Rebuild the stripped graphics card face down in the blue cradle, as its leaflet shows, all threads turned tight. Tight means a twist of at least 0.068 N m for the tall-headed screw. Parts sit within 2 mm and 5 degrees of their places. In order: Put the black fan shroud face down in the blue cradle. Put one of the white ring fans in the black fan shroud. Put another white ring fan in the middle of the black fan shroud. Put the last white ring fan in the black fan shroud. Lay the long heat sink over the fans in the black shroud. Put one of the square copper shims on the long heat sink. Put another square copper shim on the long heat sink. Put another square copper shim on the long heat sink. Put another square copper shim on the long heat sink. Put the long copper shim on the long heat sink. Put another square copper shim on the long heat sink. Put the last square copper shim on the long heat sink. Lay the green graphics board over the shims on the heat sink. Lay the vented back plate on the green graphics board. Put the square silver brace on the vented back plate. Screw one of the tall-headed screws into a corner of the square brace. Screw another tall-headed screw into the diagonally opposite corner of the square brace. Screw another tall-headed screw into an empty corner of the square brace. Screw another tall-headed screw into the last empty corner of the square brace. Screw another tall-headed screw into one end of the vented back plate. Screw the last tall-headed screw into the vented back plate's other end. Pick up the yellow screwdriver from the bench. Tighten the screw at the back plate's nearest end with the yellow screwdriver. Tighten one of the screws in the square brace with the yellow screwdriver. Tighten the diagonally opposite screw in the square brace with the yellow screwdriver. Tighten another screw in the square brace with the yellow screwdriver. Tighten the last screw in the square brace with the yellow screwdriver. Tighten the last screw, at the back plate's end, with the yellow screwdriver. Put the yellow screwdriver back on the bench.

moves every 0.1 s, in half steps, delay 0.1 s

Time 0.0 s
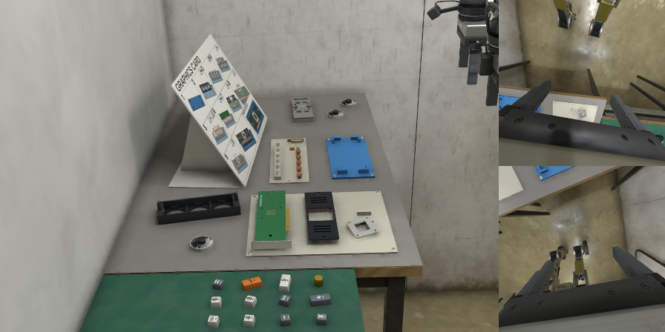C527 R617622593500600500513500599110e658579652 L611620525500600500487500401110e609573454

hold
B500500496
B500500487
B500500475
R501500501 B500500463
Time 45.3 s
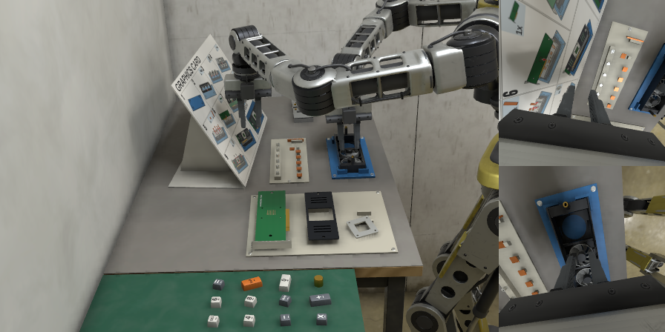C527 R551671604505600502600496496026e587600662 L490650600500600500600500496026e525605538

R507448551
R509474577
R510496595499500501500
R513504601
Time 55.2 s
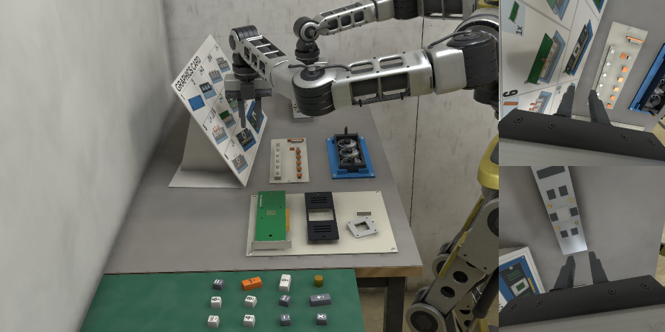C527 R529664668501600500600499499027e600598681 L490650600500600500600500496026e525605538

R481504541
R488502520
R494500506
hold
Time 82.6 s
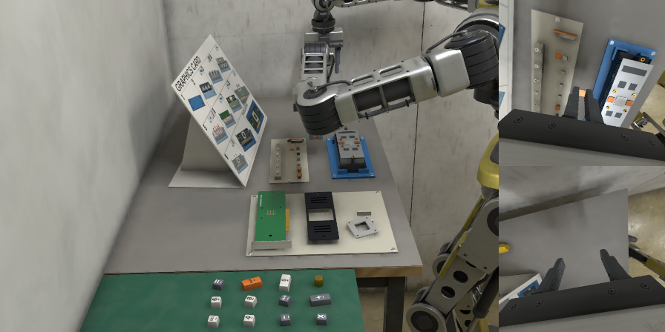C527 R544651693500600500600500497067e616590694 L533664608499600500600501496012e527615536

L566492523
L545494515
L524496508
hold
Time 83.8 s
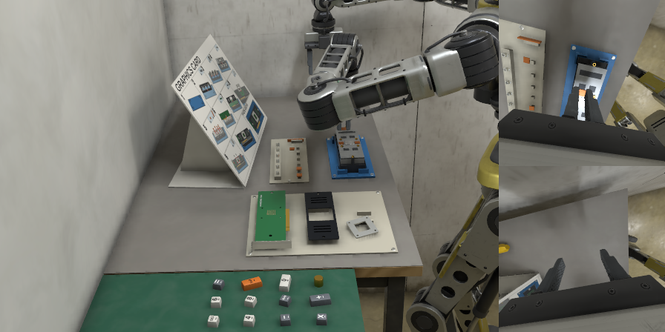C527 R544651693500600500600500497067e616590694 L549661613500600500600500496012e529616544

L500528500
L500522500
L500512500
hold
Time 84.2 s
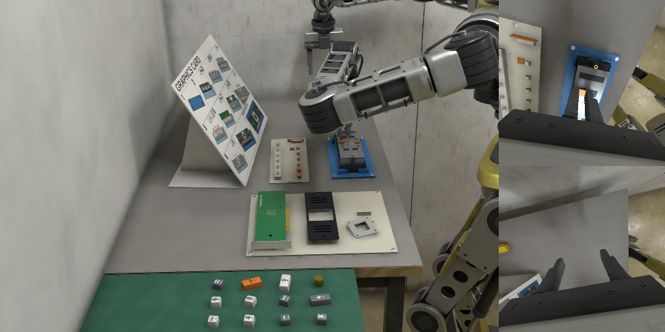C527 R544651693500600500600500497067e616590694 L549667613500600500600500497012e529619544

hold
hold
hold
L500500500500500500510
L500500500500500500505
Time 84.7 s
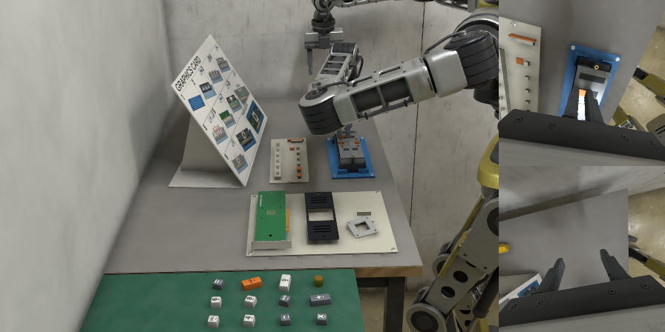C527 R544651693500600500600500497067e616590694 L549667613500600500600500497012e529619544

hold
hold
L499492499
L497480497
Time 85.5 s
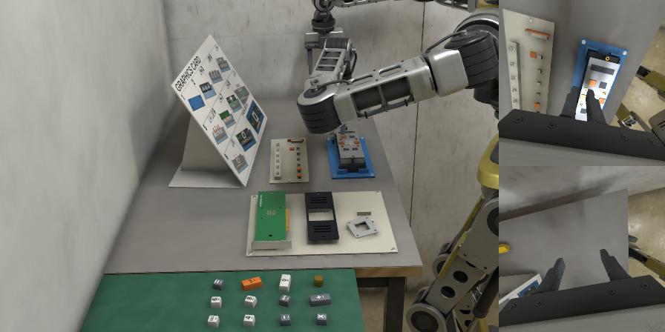C527 R544651693500600500600500497067e616590694 L542662608500600500600500497017e528616539

L428510439
L428512436
L434512442
L442510450
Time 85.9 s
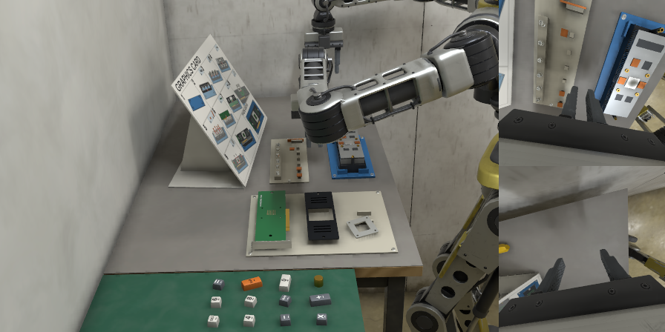C527 R544651693500600500600500497067e616590694 L527664594500600500600500497017e528614524

L456508462
L471506475
L485502487
L494500497
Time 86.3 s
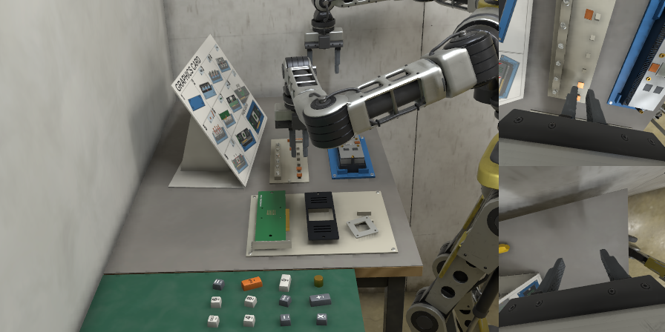C527 R544651693500600500600500497067e616590694 L518666587500600500600500497017e529613516

hold
hold
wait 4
L500508500499502499503
L501518499499504499500
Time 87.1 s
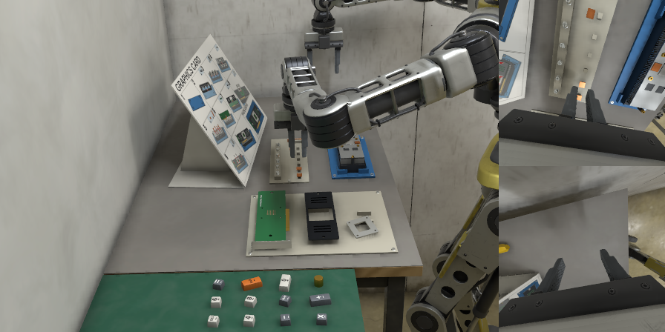C527 R544651693500600500600500497067e616590694 L518666587500600500600500496017e529613516

L501522499
L500522500500502500500
L500522500
L500522500
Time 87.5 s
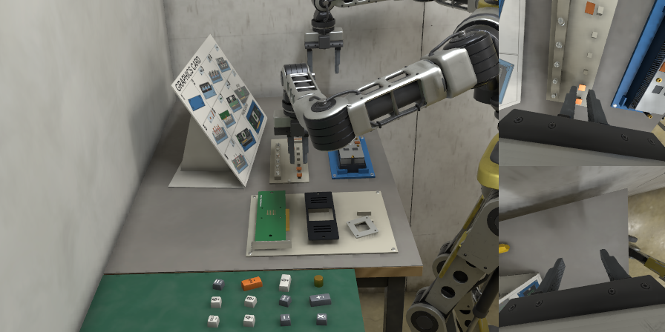C527 R544651693500600500600500497067e616590694 L518671587500600500600500494020e530614516

L500520500
L500518500
L500510500
hold
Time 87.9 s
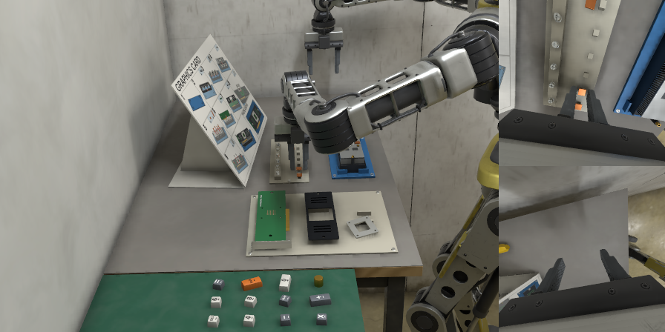C527 R544651693500600500600500497067e616590694 L518675587500600500600500494020e530616516

L500500500
hold
hold
L500500500500500500480
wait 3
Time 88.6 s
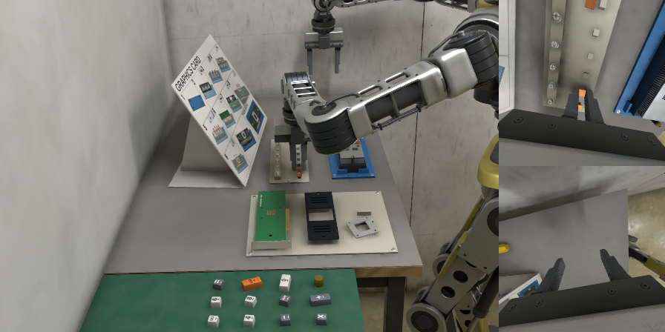C527 R544651693500600500600500497067e616590694 L518675587500600500600500494012e530616516

L500490500
L500474500
L515460505
L545452512
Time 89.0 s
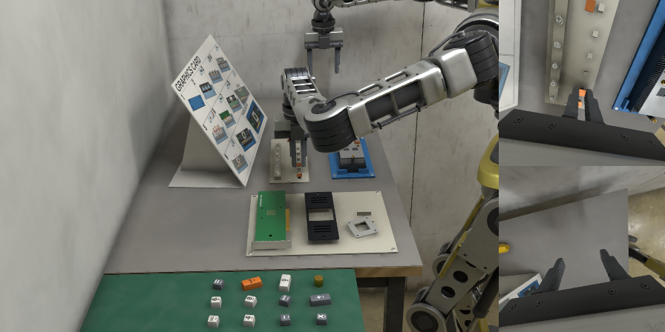C527 R544651693500600500600500497067e616590694 L518673587500600500600500494012e530615516

L574456520500498500500
L591470526
L593484525500498500500
L584490522
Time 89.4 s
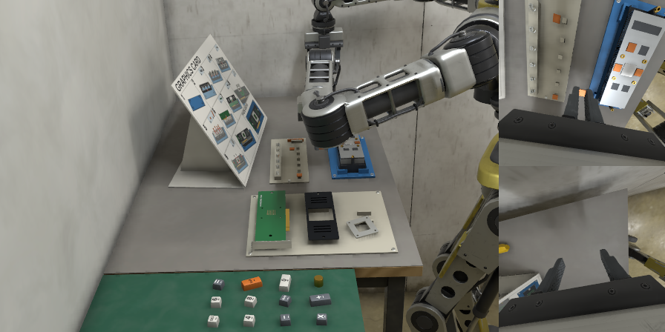C527 R544651693500600500600500497067e616590694 L535663591500600500600500495012e529614519

L566492517
L542494512
L522498506
L510500502
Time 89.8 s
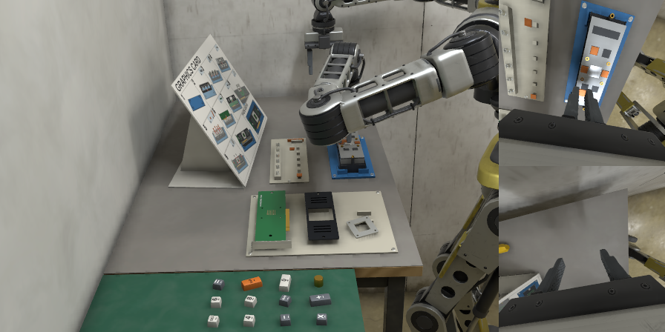C527 R544651693500600500600500497067e616590694 L547662595500600500600500496012e528616525

L503500500
hold
L499500501500498500500
hold
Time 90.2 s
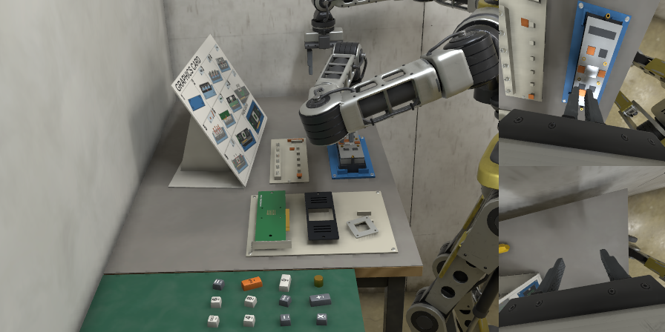C527 R544651693500600500600500497067e616590694 L548662595500600500600500496012e528616526

hold
hold
L500512500
L500524500
L499526499
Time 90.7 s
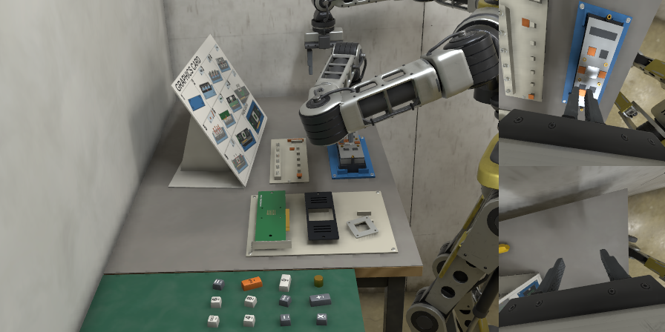C527 R544651693500600500600500497067e616590694 L548663595500600500600500497012e528617526

L499520499
L500512500
hold
hold
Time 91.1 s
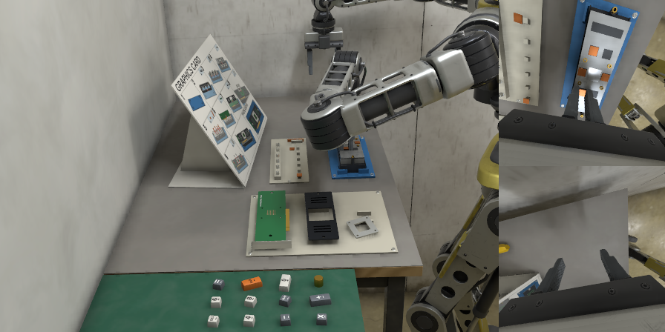C527 R544651693500600500600500497067e616590694 L548667595500600500600500497012e529618525

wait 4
L501500499501498501500
hold
L500500500500500500500
hold
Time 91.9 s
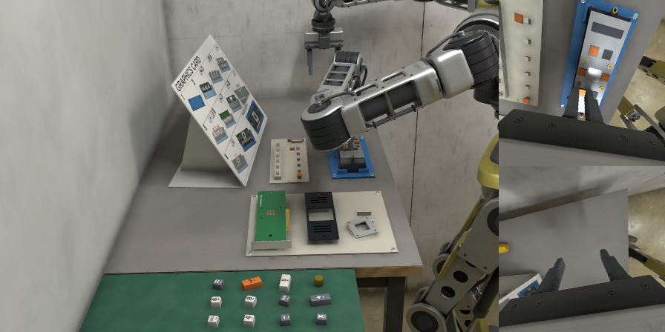C527 R544651693500600500600500497067e616590694 L548667595499600501600501498012e529618525

hold
hold
hold
L500500500500500500510
L500500500500500500505
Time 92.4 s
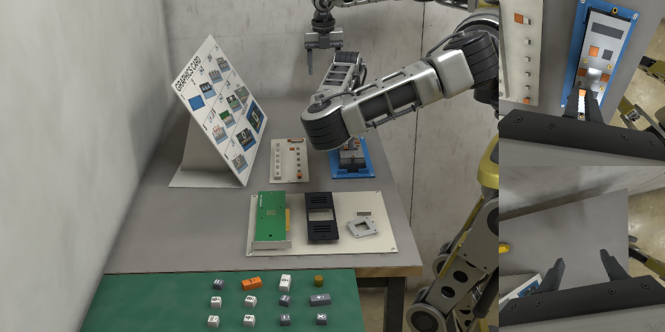C527 R544651693500600500600500497067e616590694 L548667595500600500600500497016e529618525

hold
hold
L500494500
L500482500
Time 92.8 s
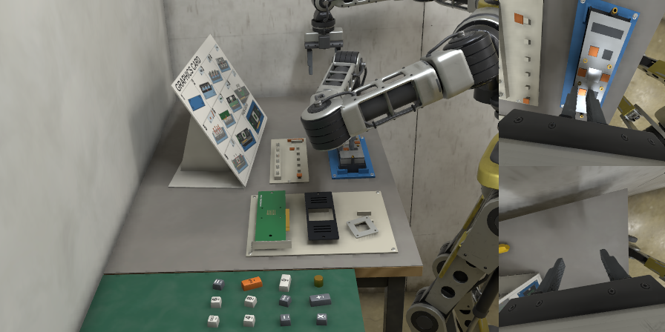C527 R544651693500600500600500497067e616590694 L548667595500600500600501497017e529618525

L491472511497500500500
L474468530493500501500
L456478550490500501500
L446500562486500500500
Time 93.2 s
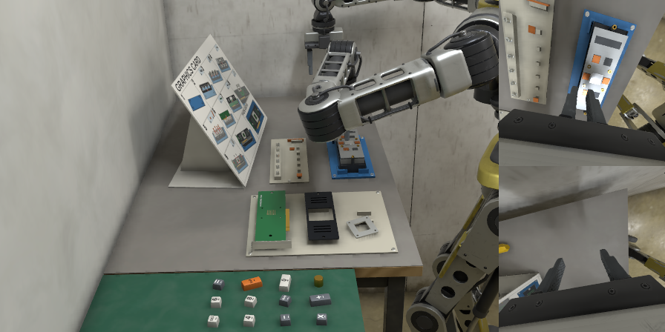C527 R544651693500600500600500497067e616590694 L544661599499600497600501497017e528616530

L442514566486500500500
L440518568487500501500
L440518568487502501500
L440516568487502501500
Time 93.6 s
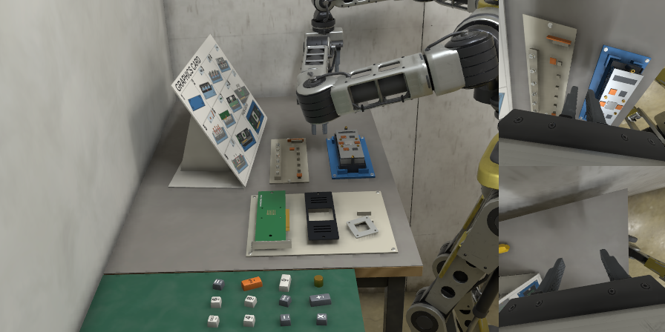C527 R544651693500600500600500497067e616590694 L533663612500599488600500497017e528614547

L446516562487500501500
L455514551490500501500
L465510539493500501500
L475508526
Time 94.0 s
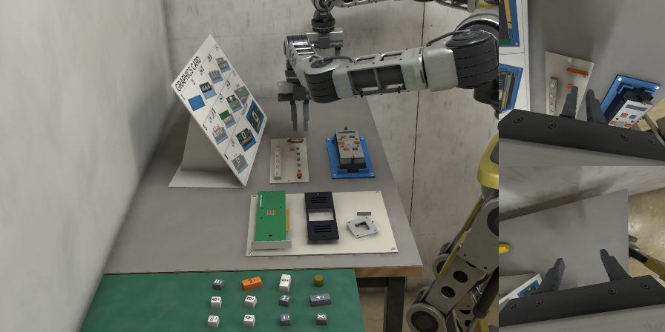C527 R544651693500600500600500497067e616590694 L522667625500598478600499497017e534611566

L487504515499500501500
L494502506
hold
hold
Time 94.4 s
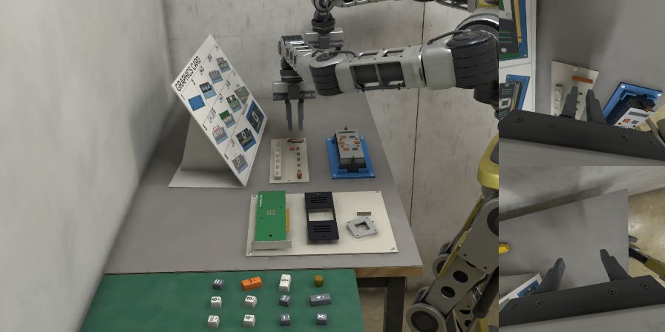C527 R544651693500600500600500497067e616590694 L518668629500597476600499497017e537609573

L500500500
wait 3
L500508500499500501534
L497518500
L499530501500500500500
L500536500
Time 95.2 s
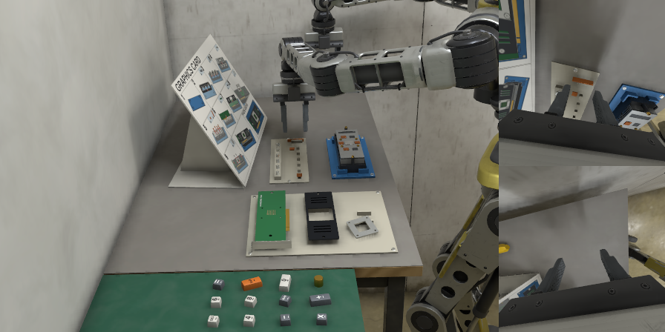C527 R544651693500600500600500497067e616590694 L518669629499597475600500497051e537610573

L501532499
L500520500
hold
L500502500
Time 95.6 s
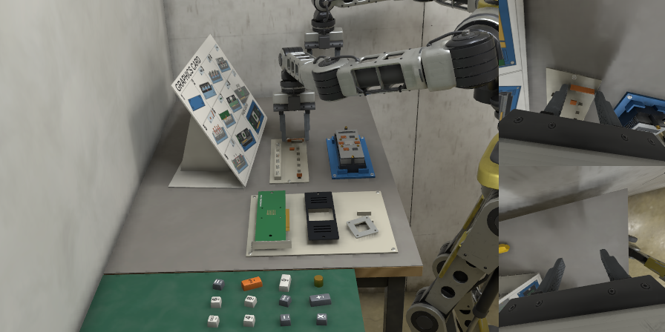C527 R544651693500600500600500497067e616590694 L518676629499597476600500497051e538613574

hold
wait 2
L500500500500500500460
L500500500500500500460
L500500500500500500460
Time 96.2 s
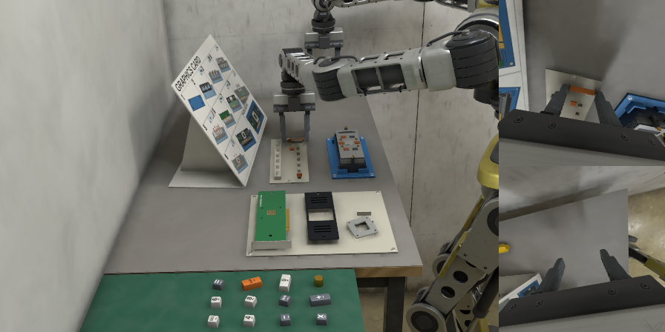C527 R544651693500600500600500497067e616590694 L518676629499597476600500497049e539613574

L500500500500500500490
L500500500503500500490
L500500503508500500490
L501498504514500500500
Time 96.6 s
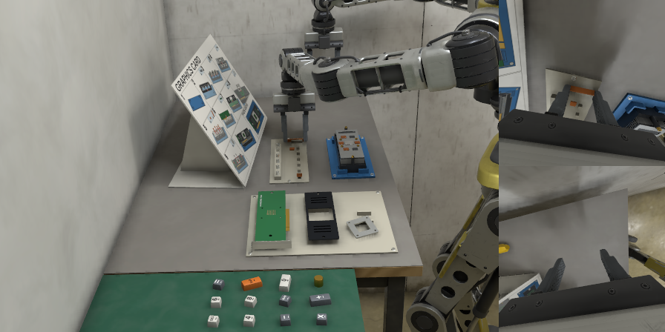C527 R544651693500600500600500497067e616590694 L518676629499597477600500497043e538613573

L503498506518500499500
L501500507521500499500
L501502507521500499500
L500502506518500499500
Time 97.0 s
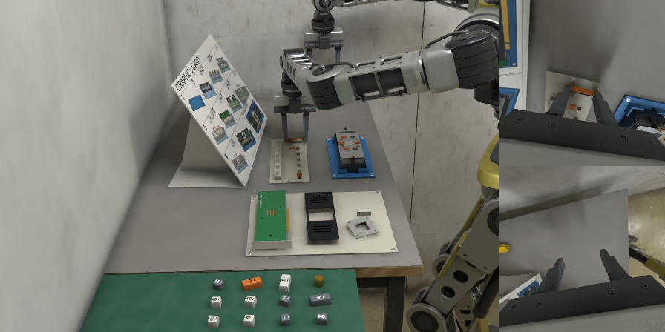C527 R544651693500600500600500497067e616590694 L518676630499600491600500497043e535615566

L500502503513500499500
L500502503508500500500
hold
L500500500
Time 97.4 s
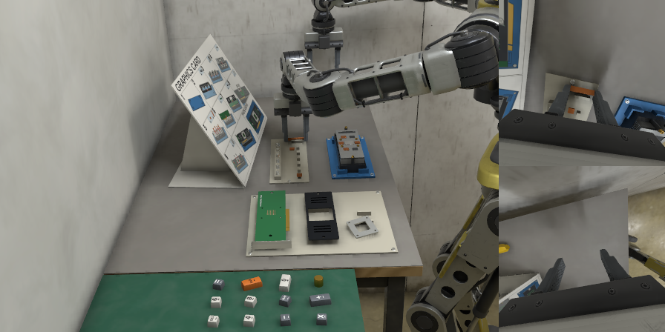C527 R544651693500600500600500497067e616590694 L518676631499600500600501497043e533616561

hold
hold
L500500500500500500510
L500500500500500500508
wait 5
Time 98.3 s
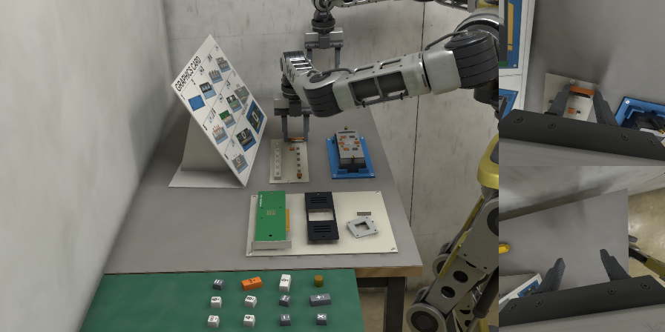C527 R544651693500600500600500497067e616590694 L518676631500600500600500497051e533616561

hold
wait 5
L501500499
L501504499
L499506499
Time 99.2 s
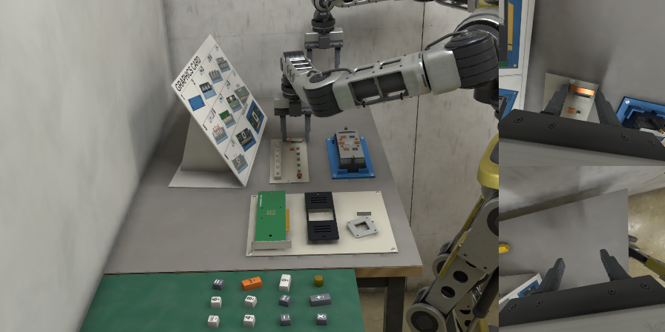C527 R544651693500600500600500497067e616590694 L519676631500600500600501497051e533616560

L500504500499502499500
hold
L500500500500500500500
hold
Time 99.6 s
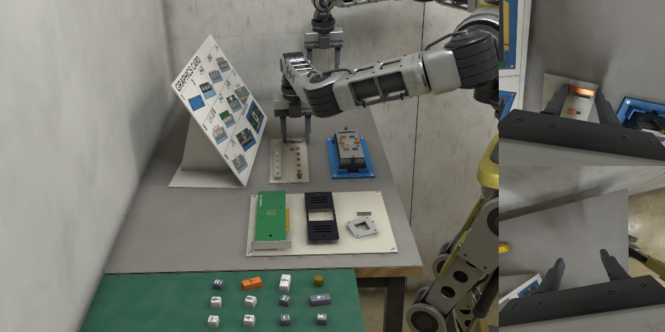C527 R544651693500600500600500497067e616590694 L519677631500600499600500496051e533617561

hold
hold
L500500500500500500460
L500500500500500500460
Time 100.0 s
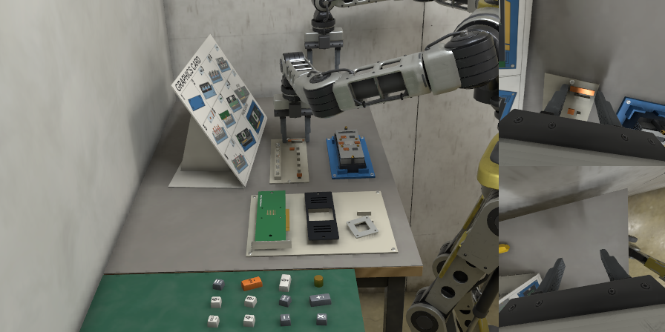C527 R544651693500600500600500497067e616590694 L518677631500600500600500496050e533617561

L500500500500500500460
L500500500500500500490
L500492500500500500490
L500480500500500500490
L513464496
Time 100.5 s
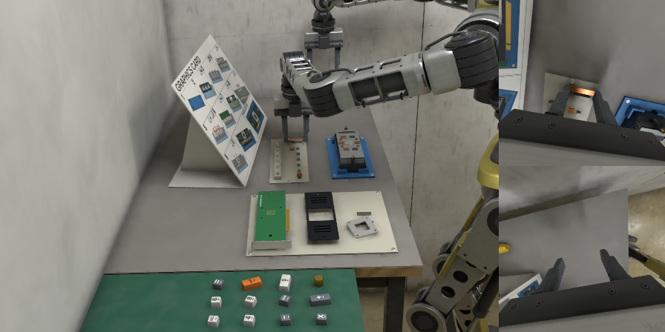C527 R544651693500600500600500497067e616590694 L518677631500600500600500496043e533616561

L536452488
L558450480
L574458474
L581468472
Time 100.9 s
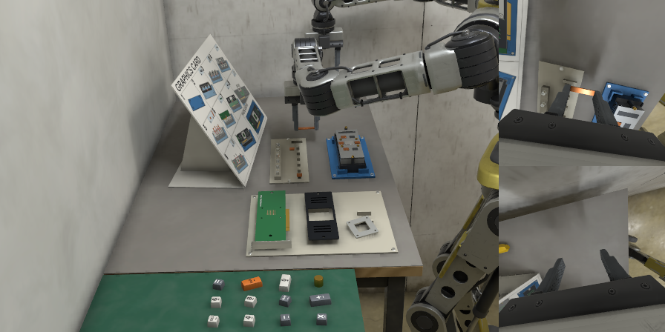C527 R544651693500600500600500497067e616590694 L528666628499600500600501496043e531614557

L586474471
L580482474
L568494476
L551502481
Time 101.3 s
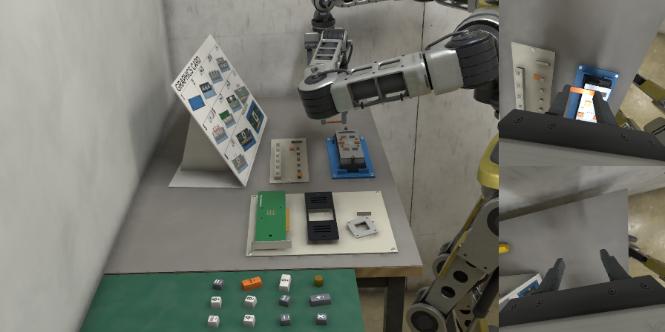C527 R544651693500600500600500497067e616590694 L545661622499600500600501496043e529614552

L536504488
L520504495
L507502499
hold
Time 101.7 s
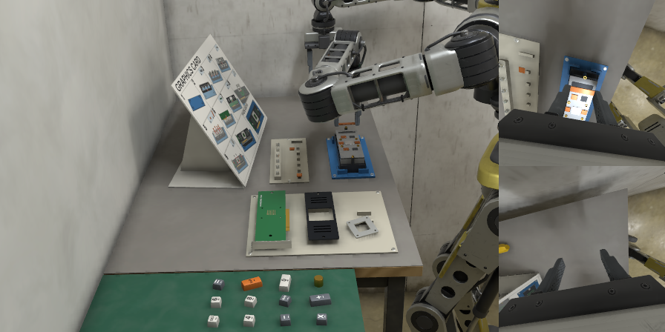C527 R544651693500600500600500497067e616590694 L552662620500600500600500497043e530615552

hold
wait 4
L499512499
L500524497
L500526497
